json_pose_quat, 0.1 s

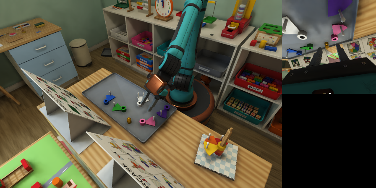R 472 -286 85, 36 -52 -78, 83 56 0, 46. Camera 1014 -282 688, -72 -3 -69, 1 100 -6
{"arm": {"position": [0.472, -0.286, 0.085], "rotation": [0.297, 0.440, 0.833, -0.156], "gripper": 0.046}}

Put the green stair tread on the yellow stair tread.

{"arm": {"position": [0.431, -0.348, 0.081], "rotation": [0.301, 0.432, 0.835, -0.158]}}
